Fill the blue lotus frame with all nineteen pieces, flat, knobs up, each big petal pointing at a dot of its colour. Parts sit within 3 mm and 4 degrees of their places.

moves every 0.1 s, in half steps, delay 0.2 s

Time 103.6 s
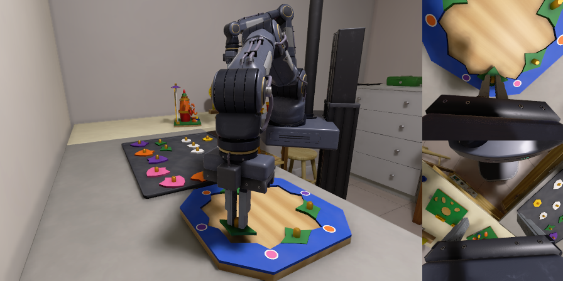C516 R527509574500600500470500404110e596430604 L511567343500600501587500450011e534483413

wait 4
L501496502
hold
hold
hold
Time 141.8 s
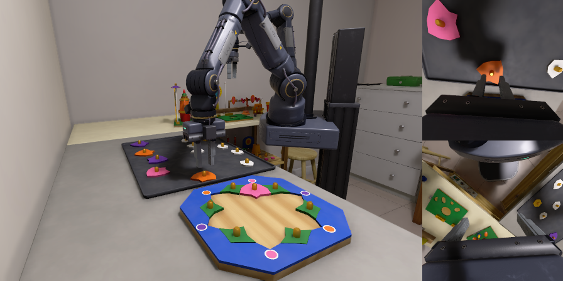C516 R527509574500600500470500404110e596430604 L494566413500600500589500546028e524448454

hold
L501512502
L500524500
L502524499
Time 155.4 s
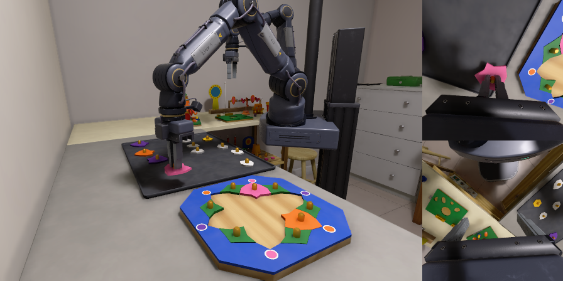C516 R527509574500600500470500404110e596430604 L479562397500600500571500429011e523457441

L571498423498486501500
L571498421498486501500
L571498421500488500500
L572498419500488500500
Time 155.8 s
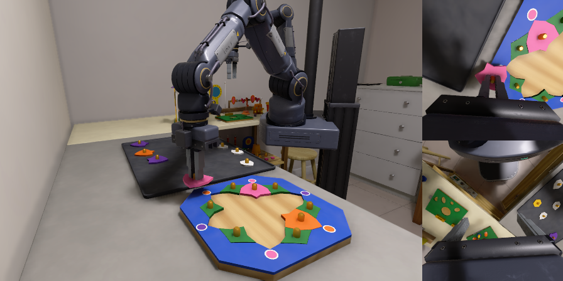C516 R527509574500600500470500404110e596430604 L494562379500600500577500436011e528459434

L571498421498488501500
L571498423498486501500
L569498424500486500500
L564500428500486500500
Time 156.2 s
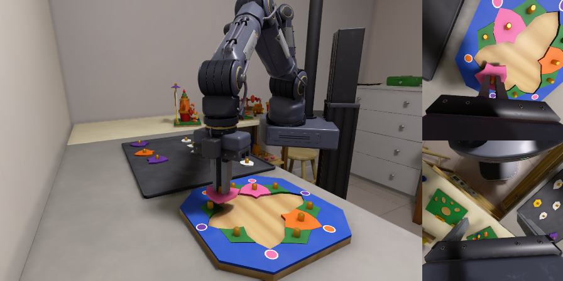C516 R526509574500600500470500404110e596430604 L507562364500600500582500443011e531463427

L554504442500488500500
L542510454498488501500
L530516469498490501500
L519520481499492498500
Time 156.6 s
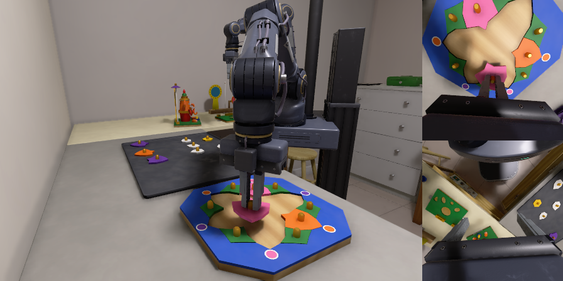C516 R527509574500600500470500404110e596430604 L520562349500600500587500452011e536471418

L511520490
L507510496500498500500
hold
hold
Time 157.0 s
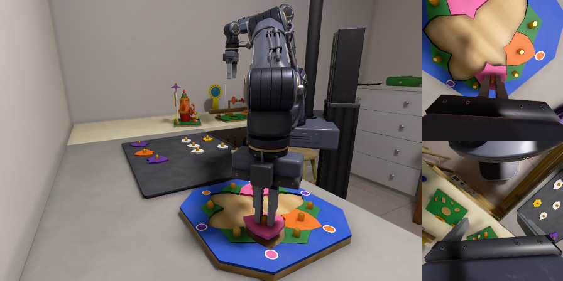C516 R527509574500600500470500404110e596430604 L524567344501600500590499457011e537477414

hold
L501500502
L501504504
L501506504
L501508504
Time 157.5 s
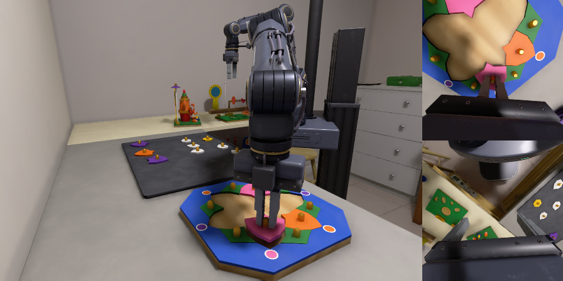C516 R527509574500600500470500404110e596430604 L524567344500600500590500457011e537477414

L503510501
L503508501
L502504499
L501502497
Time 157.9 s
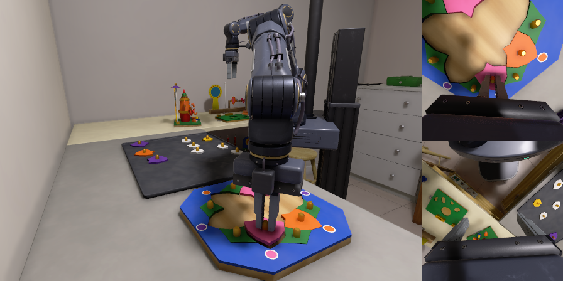C516 R527509574500600500470500404110e596430604 L524570344500600500590500457011e537478414

L502500493
L502500493
hold
hold
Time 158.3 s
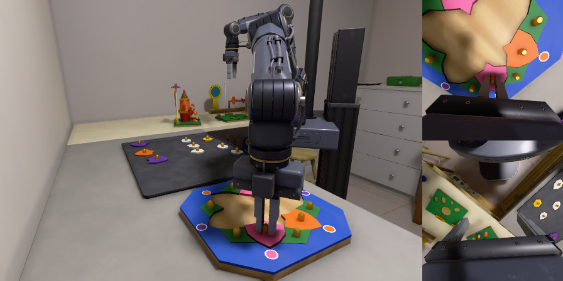C516 R527509574500600500470500404110e596430604 L524570343500600500590500457011e537480413

hold
L503496501498500501517
hold
hold
hold
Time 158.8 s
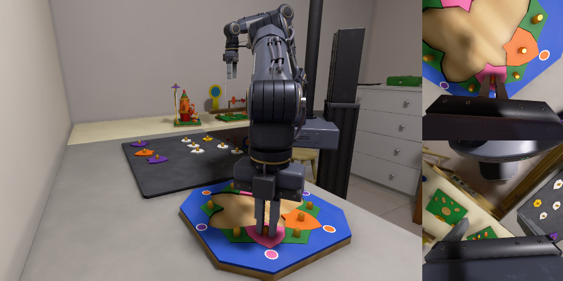C516 R527509574500600500470500404110e596430604 L524571343500600500590500457011e537479413

hold
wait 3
L501486502
L499474503
L494468513500502500500
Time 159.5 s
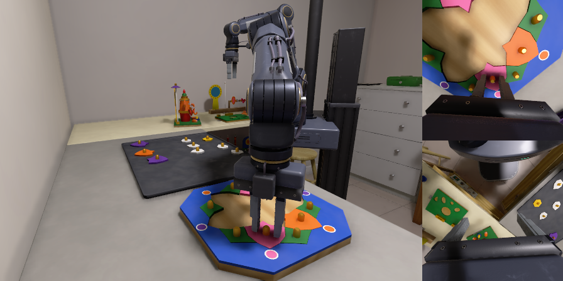C516 R527509574500600500470500404110e596430604 L524570343500600500590500457028e537479413

L486470526500506500500
L474476542500512500500
L463482559500514500500
L450490576500514500500
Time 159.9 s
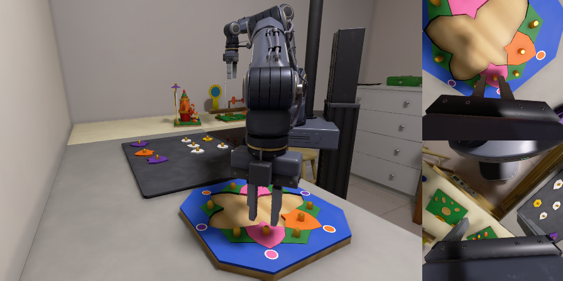C516 R527509574500600500470500404110e596430604 L522565346500600499589500454028e536472417

L441494587500512500500
L438496592502512499500
L440496592502512499500
L442498591500514500500
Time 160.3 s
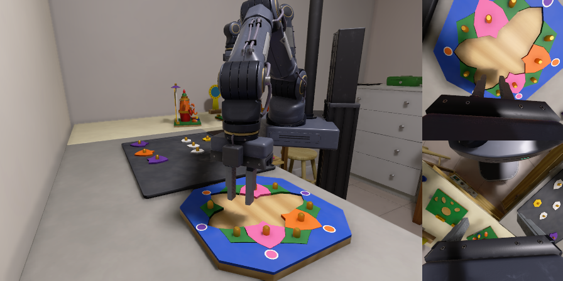C516 R527509574500600500470500404110e596430604 L511563363500600499584499446028e532462427

L440498592501514502500
L440498592501514502500
L441498589500512500500
L440498592500512500500
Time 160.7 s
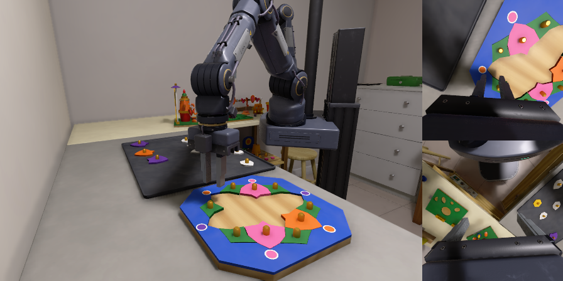C516 R526509574500600500470500404110e596430604 L499563380500600500579500438028e530457435

L439498594502514499500
L439496590500514500500
L440498592500514500500
L442498591501512502500
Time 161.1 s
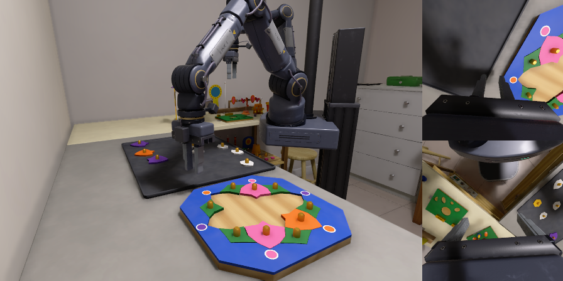C516 R526509574500600500470500404110e596430604 L486563399500600500573500431028e526453443

L440498592501512502500
L438498592500512500500
L438498592500514500500
L440496592500514500500
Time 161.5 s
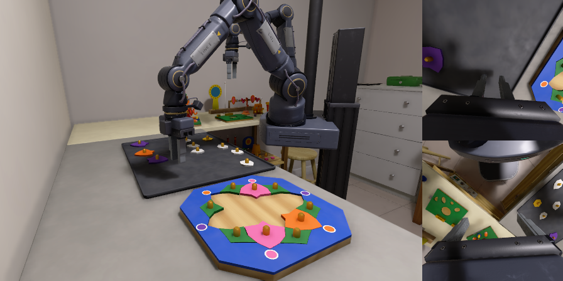C516 R527509574500600500470500404110e596430604 L471563421500600500565500424028e520452453

L443498589502514499500
L448500583502512499500
L455504568501512502500
L467510551501512502500
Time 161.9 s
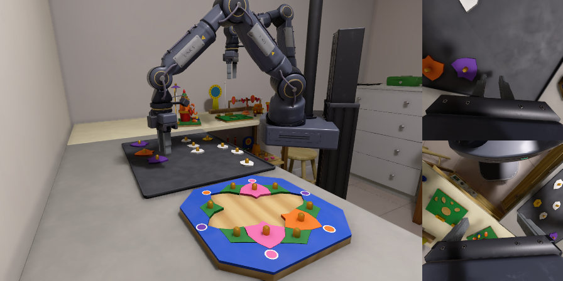C516 R527509574500600500470500404110e596430604 L458563440501600500557500418028e514454461

L475516540500512500500
L485518524500508500500
L494516515501504502500
L499510504501502502500
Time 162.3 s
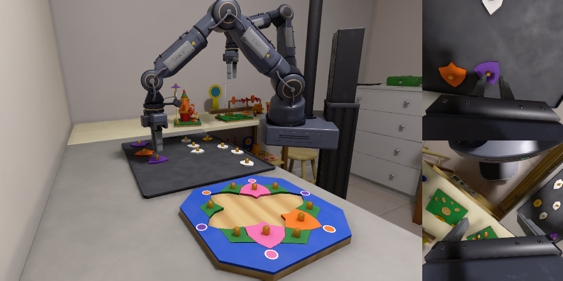C516 R527509574500600500470500404110e596430604 L451566450501600500550500413028e510457464

hold
hold
hold
L500510500
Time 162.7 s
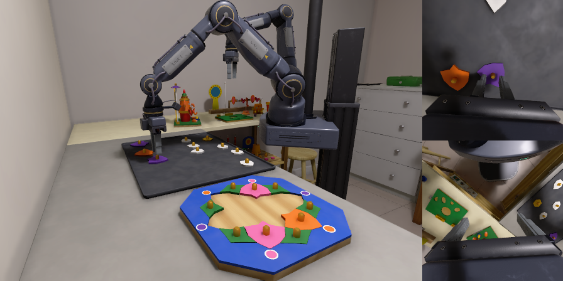C516 R527509574500600500470500404110e596430604 L451568451500600500548500413028e509458464

L502524499
L503526501
L503518501
hold
L502502499
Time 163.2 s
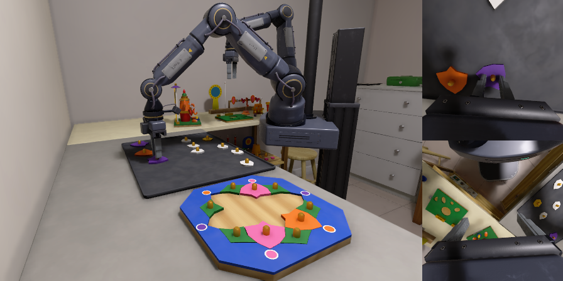C516 R526509574500600500470500404110e596430604 L451572451500600500548500413028e507461464

L502498499
L502498499500500500472
hold
hold
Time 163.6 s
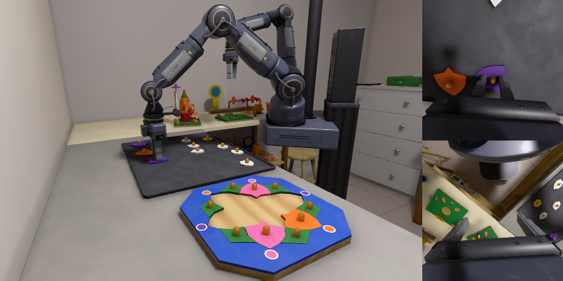C516 R527509574500600500470500404110e596430604 L451573451500600500549500413028e507461464

hold
hold
hold
hold
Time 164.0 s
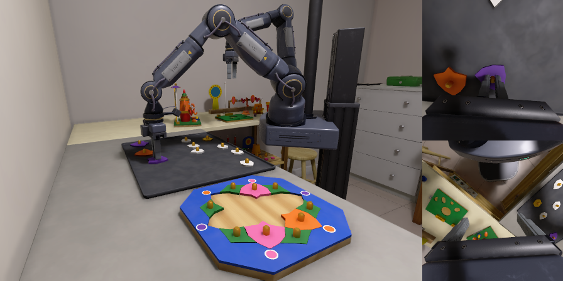C516 R527509574500600500470500404110e596430604 L451573451500600500549500413011e507461464

hold
L503478501
L504460499
L512452492500496500500
L526456483500492500500
L542468469500490500500
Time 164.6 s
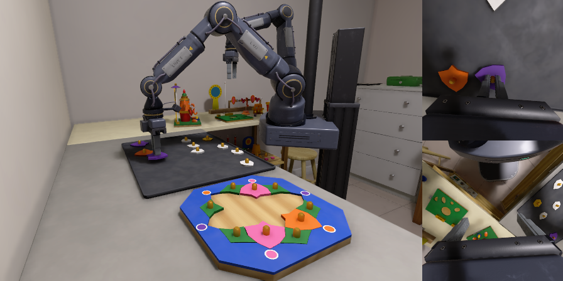C516 R527509574500600500470500404110e596430604 L452567450500600500550500413011e510457464

L555478456500488500500
L571488442500488500500
L583492432499486498500
L587496431499488498500
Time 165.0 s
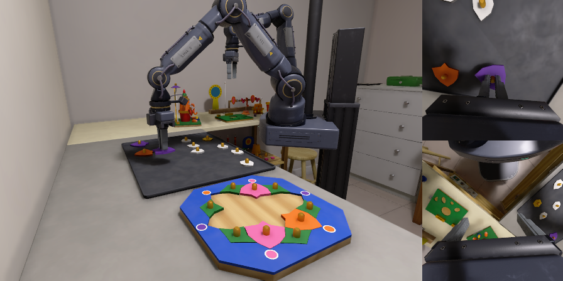C516 R527509574500600500470500404110e596430604 L463562441500600500557500418011e518451460

L590498430500488500500
L588500430500488500500
L587498431500486500500
L588498430500486500500
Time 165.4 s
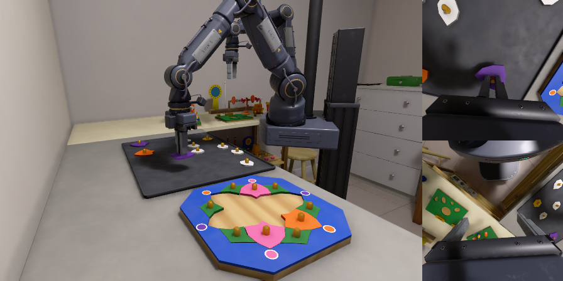C516 R527509574500600500470500404110e596430604 L481562426500600500564500423011e527446453

L587498431500488500500
L587498431499488498500
L588498428499486498500
L588498430500486500500
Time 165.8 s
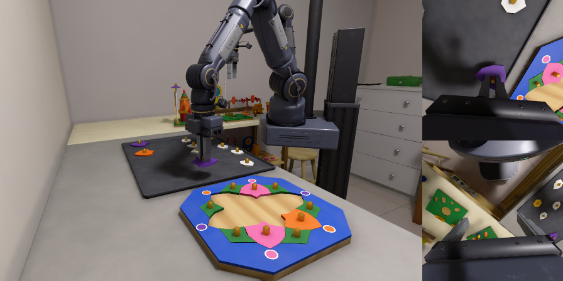C516 R527509574500600500470500404110e596430604 L499562411500600500571500430011e535444448

L590498430500488500500
L587498431500488500500
L588498428498486501500
L587498431498486501500
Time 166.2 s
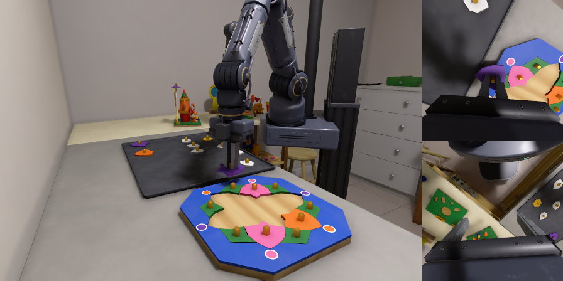C516 R527509574500600500470500404110e596430604 L517562395500600501577500437011e540445442

L585500433500488500500
L578502438500488500500
L566504446500488500500
L551510462499488498500
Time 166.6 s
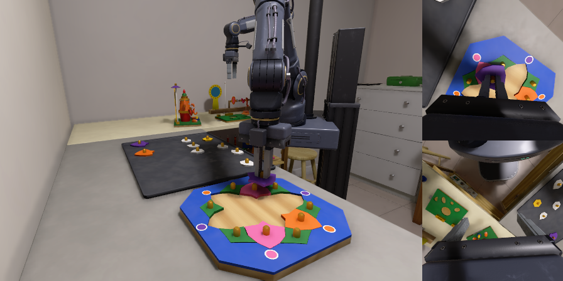C516 R527509574500600500470500404110e596430604 L534562381500600501583500444011e543448435

L537516473497490499500
L524520484498492501500
L514518491
L508512497500498500500
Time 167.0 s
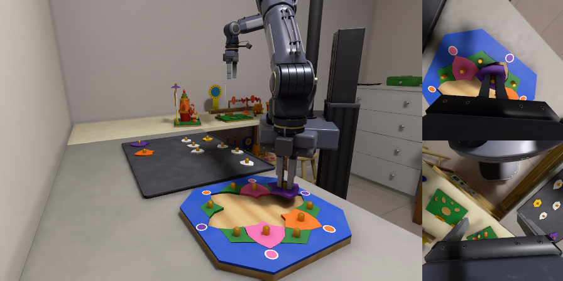C516 R527509574500600500470500404110e596430604 L543566374500600500587500451011e544452430

hold
hold
hold
L501500502
L501504502
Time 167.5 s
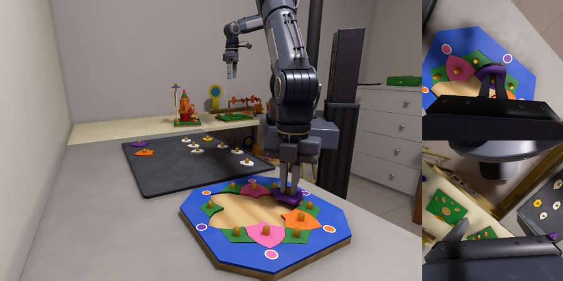C516 R527509574500600500470500404110e596430604 L543567374500600500588500452011e543453429

L503508501
L503510501
L503510501
L503508501
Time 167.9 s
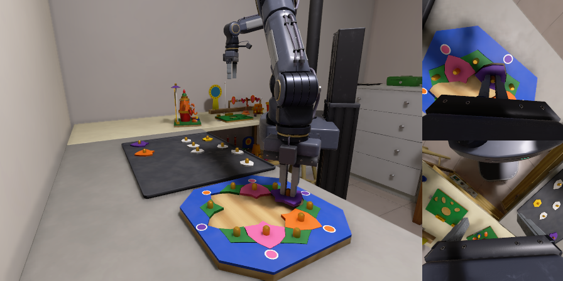C516 R527509574500600500470500404110e596430604 L543569374500600500588500452011e543454428

L503504501
L505502503
L508500504
L508500504
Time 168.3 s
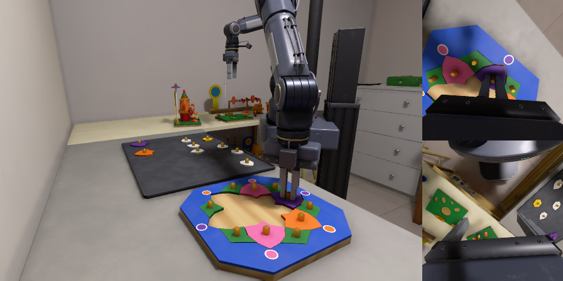C516 R527509574500600500470500404110e596430604 L543571374500600500588500452011e543455427

hold
hold
L503498501500500500517
hold
hold
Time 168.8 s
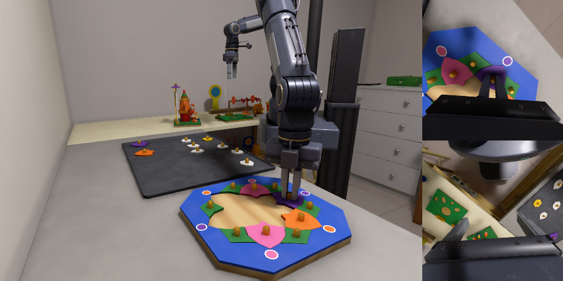C516 R527509574500600500470500404110e596430604 L544571374500600500588500452011e543455427

hold
hold
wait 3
L501500502
hold
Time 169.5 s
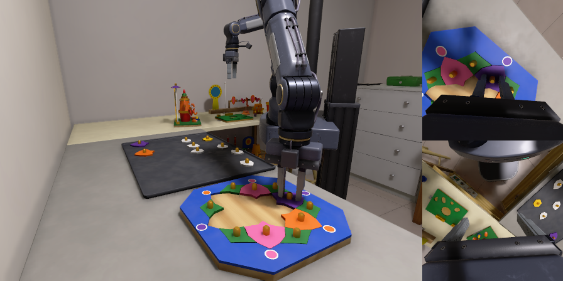C516 R527509574500600500470500404110e596430604 L544571374500600500588500452028e543455427

hold
hold
L503484501
L501472502
L491466511
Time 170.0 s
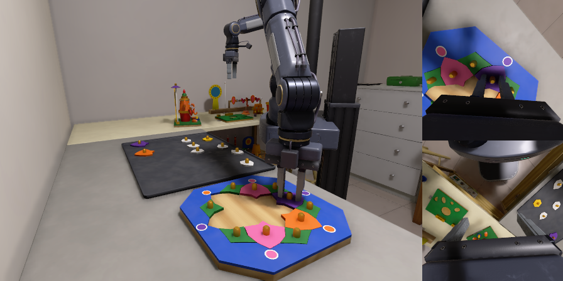C516 R527509574500600500470500404110e596430604 L544571374500600500588500452028e543454428

L480470522500498500500
L461476534
L446482548
L430490561
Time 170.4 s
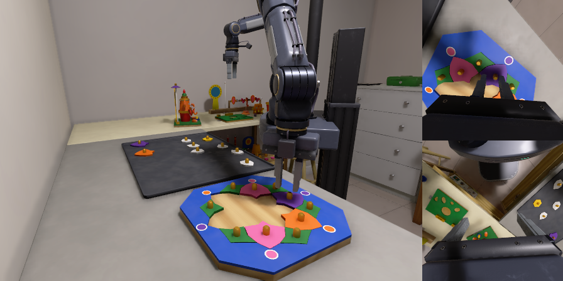C516 R527509574500600500470500404110e596430604 L542565376500600500588500452028e544451431

L422494570
L417498574500498500500
L415498575
L417498574
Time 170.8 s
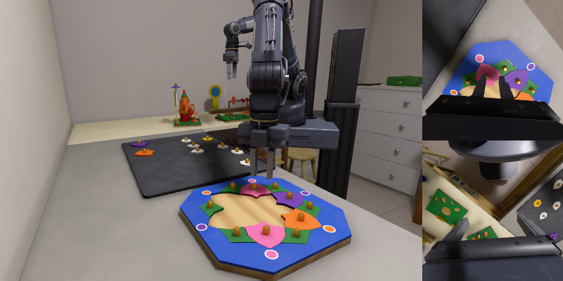C516 R527509574500600500470500404110e596430604 L526563390500600500588500453028e540445441

L418498576
L416498577
L416498577
L415498575501498502500
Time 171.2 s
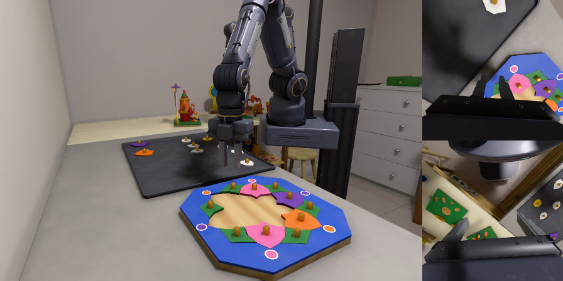C516 R527509574500600500470500404110e596430604 L508563406500600500588500453028e536444448

L417498574
L417498574e458510539
L415498575
L417498574500498500500
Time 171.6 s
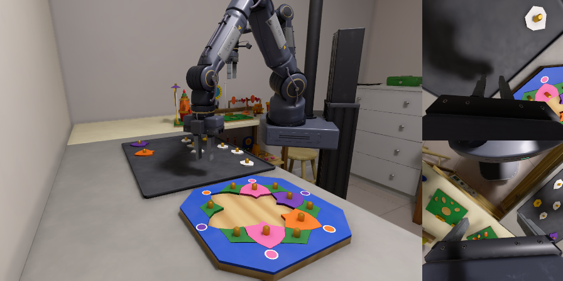C516 R526509574500600500470500404110e596430604 L490563422500600500589500454028e528445455

L419498572
L417498574
L416498577
L417498574
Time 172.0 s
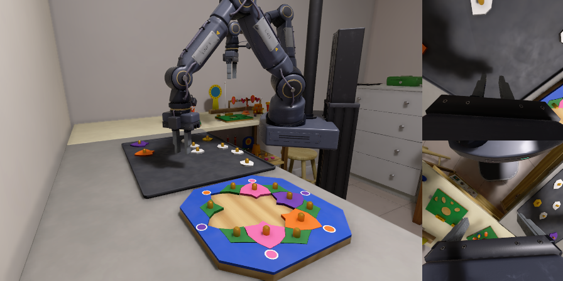C516 R526509574500600500470500404110e596430604 L474563435500600500589500455028e521447462

L419498572
L415498575501498502500
L419498574
L427500565
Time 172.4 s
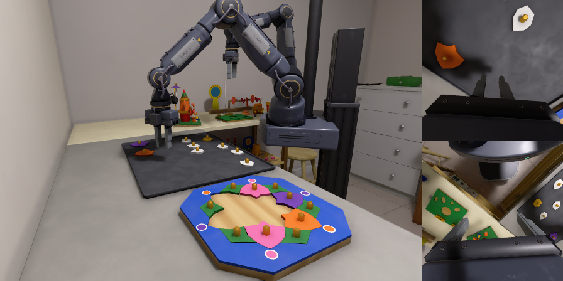C516 R527509574500600500470500404110e596430604 L453563453500600500589500455028e510455473

L440504554
L453510543
L466514530
L479518520
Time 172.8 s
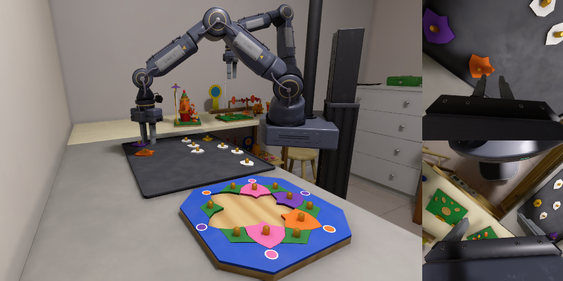C516 R526509574500600500470500404110e596430604 L438564466500600500590500456028e503463480

L491518510
L497510503
L500502500
hold
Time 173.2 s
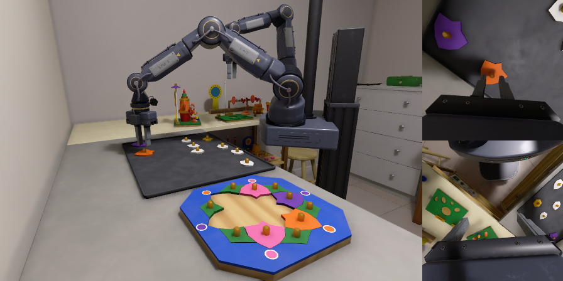C516 R527509574500600500470500404110e596430604 L434568470500600500590500456028e500467481

hold
hold
L502512499
L502524499
L503526501
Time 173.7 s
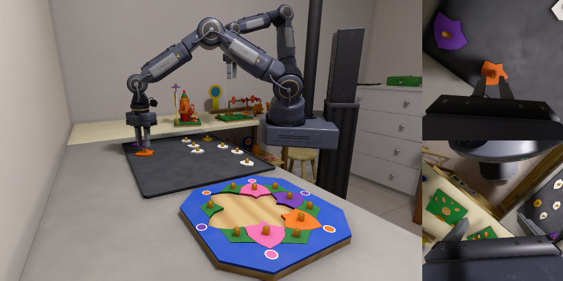C516 R527509574500600500470500404110e596430604 L434568470500600500590500456028e500467481

L503516501
L502508499
hold
hold
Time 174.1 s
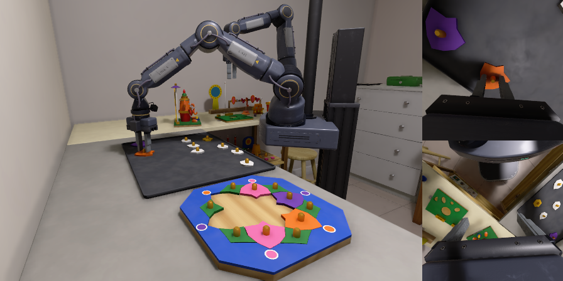C516 R527509574500600500470500404110e596430604 L434573470500600500590500456028e498470481

L503496501500500500472
hold
hold
hold
hold
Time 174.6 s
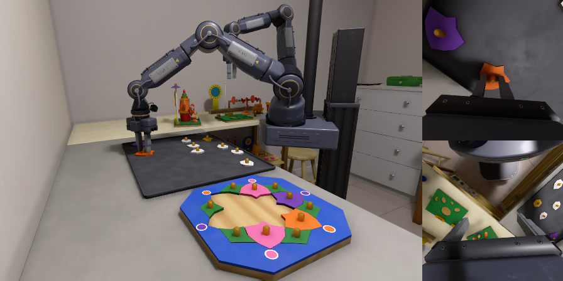C516 R527509574500600500470500404110e596430604 L434573470500600500590500456015e498470481

hold
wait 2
L502480499
L504462499
L509454490500508500500
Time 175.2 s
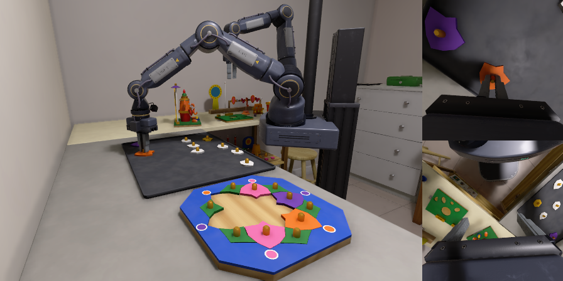C516 R526509574500600500470500404110e596430604 L434572470500600500590500456011e499470481

L520458478500516500500
L533466459500520500500
L547478444500522500500
L558488428500526500500
